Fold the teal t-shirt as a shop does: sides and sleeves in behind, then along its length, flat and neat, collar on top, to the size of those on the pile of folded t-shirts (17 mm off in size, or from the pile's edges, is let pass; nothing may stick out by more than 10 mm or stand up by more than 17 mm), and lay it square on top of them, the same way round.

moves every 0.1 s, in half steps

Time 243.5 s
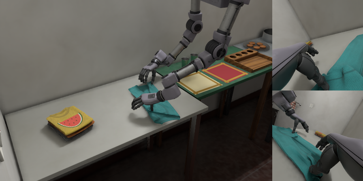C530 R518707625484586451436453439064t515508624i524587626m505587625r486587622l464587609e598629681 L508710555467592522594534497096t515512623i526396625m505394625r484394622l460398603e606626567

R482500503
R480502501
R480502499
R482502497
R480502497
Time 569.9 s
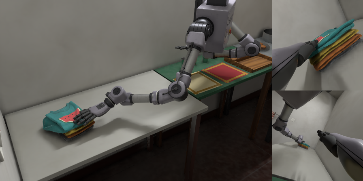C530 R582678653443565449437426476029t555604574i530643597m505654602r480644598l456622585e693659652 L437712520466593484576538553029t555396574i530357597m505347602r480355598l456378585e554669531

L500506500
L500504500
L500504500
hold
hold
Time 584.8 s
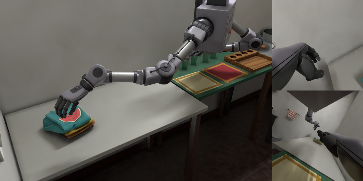C530 R597684651465580450435441451029t555604574i530643597m505654602r480644598l456622585e703655673 L422658472470593478573537557034t515477624i523429625m505428625r487428622l467427609e533635520

R500500500 B500500455
B500500442
B500500435
B500500436
B500500445
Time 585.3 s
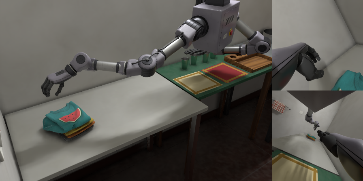C530 R602684654456579459427441466029t555604574i530643597m505654602r480644598l456622585e710655655 L393658517466593484584537540034t515477624i523429625m505428625r487428622l467427609e513635539

B500500460
B500500479
hold
hold
hold
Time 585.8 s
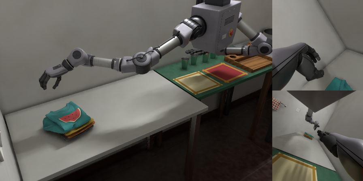C530 R603684655453580461425441470029t555604574i530643597m505654602r480644598l456622585e712655648 L388658529466593486586537536034t515477624i523429625m505428625r487428622l467427609e507635547

hold
hold
R500502500 L500502500
R500512500e500512500 L500512500e500512500
R500528500e500528500 L500528500e500528500
R500542500e500542498 L500544500e500542500
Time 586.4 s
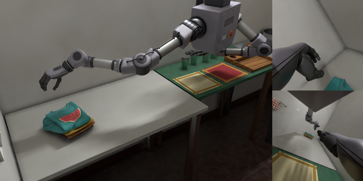C530 R603687655453580461425441470029t555604574i530643597m505654602r480644598l456622585e712658648 L388661529465593486586537536034t515477624i523429625m505428625r487428622l467427609e507638547

R500552500e498546494 L500552500e500548502
R500554500e496546494 L500554500e500548502
R500548500e498544498 L500548500e500546500
R500540500e500542500 L500540500e500542500
R500540500e502542502 L500540500e500542500
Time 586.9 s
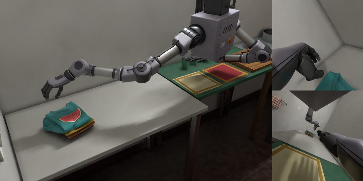C530 R603700655453580461425441470029t555604574i530643597m505654602r480644598l456622585e711669647 L388673529465593486586537536034t515477624i523429625m505428625r487428622l467427609e507650547

R500534500e504540506 L500532500e500538498
R500518500e505528508 L500518500e500524498
Re504512504
hold
L500500500
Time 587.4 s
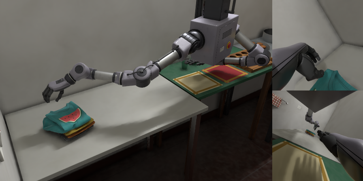C530 R603704655453580461425441470029t555604574i530643597m505654602r480644598l456622585e712675648 L388678529465593486586537536034t515477624i523429625m505428625r487428622l467427609e507655546

hold
hold
L500506500
L500512500
L500518502
L498522502
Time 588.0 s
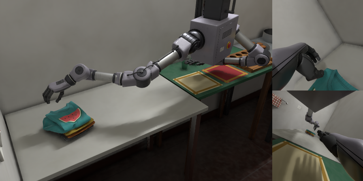C530 R603704655453580461425441470029t555604574i530643597m505654602r480644598l456622585e712675648 L388680529465593486586537536034t515477624i523429625m505428625r487428622l467427609e507656547

L498524502
L500524502
L500524500
L500522500
L498522502
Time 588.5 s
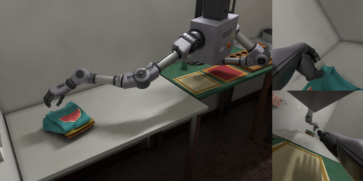C530 R603704655453580461425441470029t555604574i530643597m505654602r480644598l456622585e712675648 L387686529465593486586537536034t515477624i523429625m505428625r487428622l467427609e507659549

L498524502
L500522502
L500518500
L500518498
L500518500
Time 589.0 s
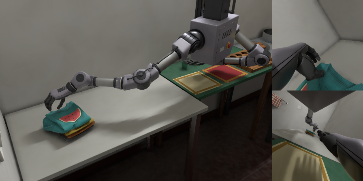C530 R603704655453580461425441470029t555604574i530643597m505654602r480644598l456622585e712675648 L387691529466593486586537536034t515477624i523429625m505428625r487428622l467427609e507661551

L500514502
L500514500
L500510498
L500510500
L500508500
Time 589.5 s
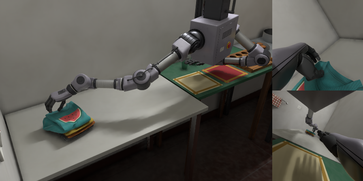C530 R603704655453580461425441470029t555604574i530643597m505654602r480644598l456622585e712675648 L387694529465593486586537536034t515477624i523429625m505428625r487428622l467427609e507663552

L500506500
L500504500
hold
hold
hold
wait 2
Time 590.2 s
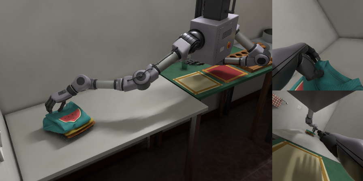C530 R603704655453580461425441470029t555604574i530643597m505654602r480644598l456622585e712675648 L387695529465593486586537536034t515477624i523429625m505428625r487428622l467427609e507663552

L498502504500492500500t500497500i500502500m500503500r500504500l501503500
L498502506500484500500t500496500i500504500m500504500r500505500l501505500
L496504506500482498500t500496500r500505500
L494504502500486496500t500496500i500504500m500504500r500505500l501505500
L492504501502490496500t500497500i500504500m500504500r500505500l501505500
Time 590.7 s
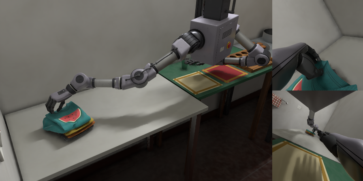C530 R603704655453580461425441470029t555604574i530643597m505654602r480644598l456622585e712675648 L386696530469593483582536546024t515472624i522434625m505433625r488435622l468434609e503664559

L492504499502494496500t500497500i500504500m500504500r500505500l501505500
L496504496502498496500t500497500i500504500m500504500r500505500l501505500
L496504496502502496500t500496500i500504500m500504500r500505500l501505500
L496504494502504496500i500504500m500504500r500505500l501505500
L496502494502504496500t500496500i500504500m500504500r500505500l501505500
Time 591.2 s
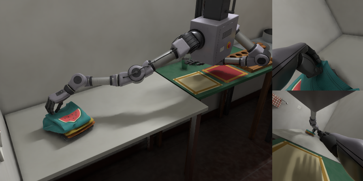C530 R603704655453580461425441470029t555604574i530643597m505654602r480644598l456622585e712675648 L385697529472595485583532546013t515468624i522440625m505440625r488443622l470442609e499661565

L498502494t500496500i500504500m500504500r500505500l501505500
L498502496502502498500t500496500i500504500m500504500r500505500l501506500
L498502498t500496500i500504500m500504500r500506500l501506500
L498500500t500496500i500505500m500504500r500506500l501506500
Lt500496500i500505500m500504500r500505500
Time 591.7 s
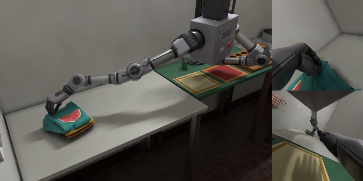C530 R603704655453580461425441470029t555604574i530643597m505654602r480644598l456622585e712675648 L385698529474595486584530545001t515462624i521446625m505446625r489451622l471450610e497658568

Lt500496500i500505500m500505500
Lt500496500i500505499m500505500
Lt500495500i500505499m500505500
Lt500494500m500504500
Lt500493500
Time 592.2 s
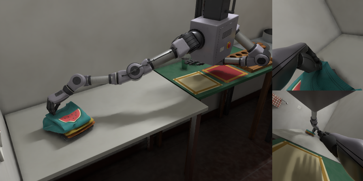C530 R603704655453580461425441470029t555604574i530643597m505654602r480644598l456622585e712675648 L385698529473595486584530545000t515459626i521449626m505452626r489453622l472451610e497658568

Lt501489496i499507497m500503498
Lt503473488i499516493m500508496
Lt506461478i498523489m500511494
Lt507459475i498525487m500512493
Lt507461477
hold
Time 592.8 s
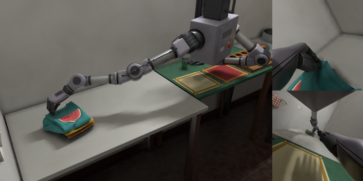C530 R603704655453580461425441470029t555604574i530643597m505654602r480644598l456622585e712675648 L385698529474595486584530545000t514453624i521449626m505452626r489453622l472451610e497658568

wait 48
L500498502500498500500t507464478i498525487m500512493
L498494504498498502500t504478488i499514493m500502497r499493501l499495500
L498492504498498504500t502505499i501495499m500490500r499484501l497486501
L498492504498498504500t501522501i502484500m500478502r498478500l496480500
L500492504498498504500t501523501i502483499m500484500r498483500l497485500
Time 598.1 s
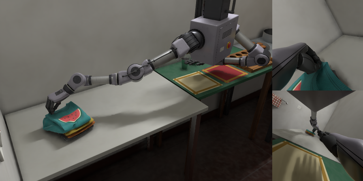C530 R603704655453580461425441470029t555604574i530643597m505654602r480644598l456622585e712675648 L384696529472595484583532546001t515459623i521443625m505442626r488439623l469439610e498660567

L498492506498498504500t500518501m500487499r499492499l499493499
L498494504496496504500r500497499l499495499
L500498506i500498500m500497500
L503500508
L505500508
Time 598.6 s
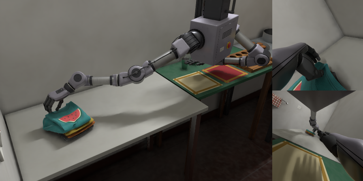C530 R603704655453580461425441470029t555604574i530643597m505654602r480644598l456622585e712675648 L384695531470594482581535547032t515477624i523430625m505429625r487429621l467429609e499662566

L505500508
L504502506
hold
hold
L500502502
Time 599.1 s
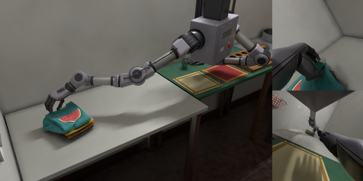C530 R603704655453580461425441470029t555604574i530643597m505654602r480644598l456622585e712675648 L385695532470594482581535547032t515477624i523430625m505429625r487429621l467429609e501663564

L500504502
L500506500
L500506500
L500508500
L500508500
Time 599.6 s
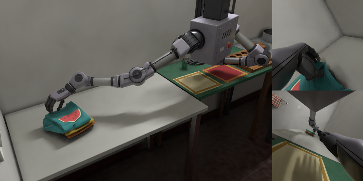C530 R603704655453580461425441470029t555604574i530643597m505654602r480644598l456622585e712675648 L385697532470594482581535547032t515477624i523430625m505429625r487429621l467429609e501664565

L500508500
L500506500
hold
hold
hold
L498502498t500497500i500502500m500504500r500503500l501504500
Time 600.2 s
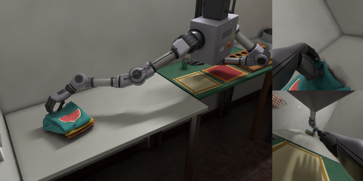C530 R603704655453580461425441470029t555604574i530643597m505654602r480644598l456622585e712675648 L385698532470594482581535547032t515477624i523430625m505429625r487429621l467429609e501664565

L498502496t500495500i500504500m500505500r500505500l501505500
L496502496500502502500m500505500
L496502496500504502500t500496500i500504500m500505500r500505500l501504500
L496502496500504500500t500497500i500504500m500505500r500505500l501504500
L496502496500504498500t500497500i500504500m500505500r500505500l501504500
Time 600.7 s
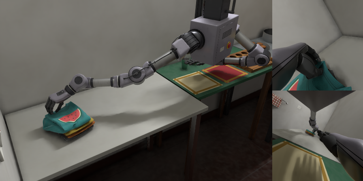C530 R603704655453580461425441470029t555604574i530643597m505654602r480644598l456622585e712675648 L384698531469593483581536546020t515471624i522435625m505437625r488436621l468435609e500663566

L494504496502504498500t500497500i500504500m500505500r500505500l501504500
L494502496502504498500t500496500i500504500m500505500r500505500l501504500
L496502498t500496500i500504500m500506500r500505500l501504500
L498502498500502500500t500496500i500504500m500506500r500505500l501504500
Lt500496500i500504500m500506499r500505500l501504500
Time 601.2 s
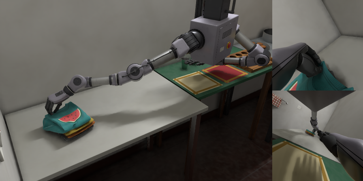C530 R603704655453580461425441470029t555604574i530643597m505654602r480644598l456622585e712675648 L383699531470594484583534544007t515466624i521441625m505445626r488444622l470441609e497660569

L500500498t500496500i500504500m500506499r500505500l501504500
Lt500496500i500504500m500505500r500505500l501504500
Lt500496500i500504500m500504500r500505500l501504500
Lt500495500i500505500m500503500r500504500l501504500
Lt500495500i500505500r500503500l501504500
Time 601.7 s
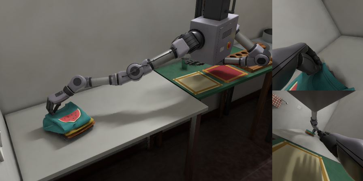C530 R603704655453580461425441470029t555604574i530643597m505654602r480644598l456622585e712675648 L383699530469594484583534543000t515461625i521447625m505451626r489451622l471448609e497660569

Lt500494500i500505500l501504500
Lt500493500i500505499
Lt500494499i500503499
Lt502481493i499511496m500505498
Lt504466483i498520491m500509495
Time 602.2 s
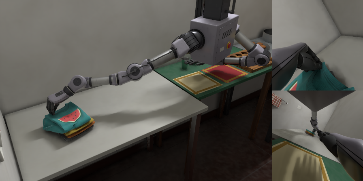C530 R603704655453580461425441470029t555604574i530643597m505654602r480644598l456622585e712675648 L383699531469594484583534543000t515457625i521448626m505453626r489453622l472452609e497660569

Lt507458475i498526487m500512493
Lt507461476
hold
Lt507463477
L500500498
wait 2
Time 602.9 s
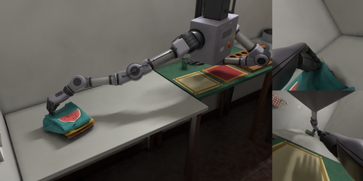C530 R603704655453580461425441470029t555604574i530643597m505654602r480644598l456622585e712675648 L383699530469594484583534544000t514453624i521449626m505453625r489453622l472452609e497660569

hold
L500496500
L502492500
L502490500
L502488500
L502486502
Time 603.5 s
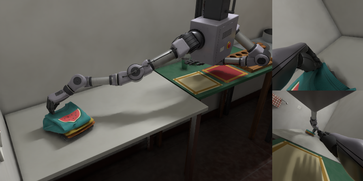C530 R603704655453580461425441470029t555604574i530643597m505654602r480644598l456622585e712675648 L383697530469594484583534543000t514453624i521449626m505453625r489453622l472452609e498660567

L502486502
L504488500500502500500
L504486498
L506488500500504500500
L504488502
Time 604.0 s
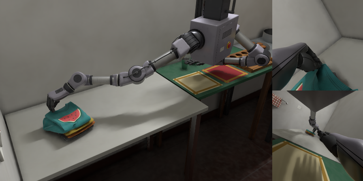C530 R603704655453580461425441470029t555604574i530643597m505654602r480644598l456622585e712675648 L384694530469594485584535542000t514453624i521449626m505453625r489453622l472452609e500661563

L504488500500504500500
L504488500
L506490500498504502500
L506492502
L504492500
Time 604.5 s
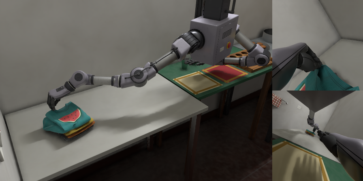C530 R603704655453580461425441470029t555604574i530643597m505654602r480644598l456622585e712675648 L386691530468593485585536539000t514453624i521449626m505453625r489453622l472452609e503662557

L502494502502502500500
hold
hold
hold
hold
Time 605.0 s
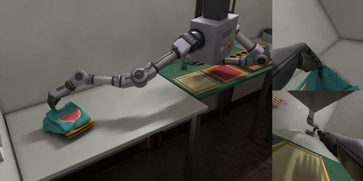C530 R603704655453580461425441470029t555604574i530643597m505654602r480644598l456622585e712675648 L386690531468594486585535539000t514453624i521449626m505453625r489453622l472452609e504661556

L502494500
L504490498
L506488498
L506488500
L506486500
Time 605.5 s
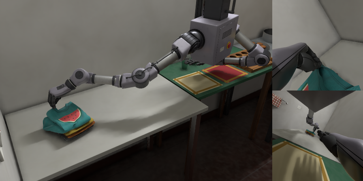C530 R603704655453580461425441470029t555604574i530643597m505654602r480644598l456622585e712675648 L387688531468593486585536539000t514453624i521449626m505453625r489453622l472452609e505661553

L508486497
L508486497
L510486499
L510484499
L512486499
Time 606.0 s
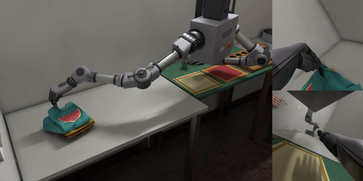C530 R603704655453580461425441470029t555604574i530643597m505654602r480644598l456622585e712675648 L389684530467593485585536539000t514453624i521449626m505453625r489453622l472452609e508658547

L510488497
L510490499
L510490499
L508492499
L504496500
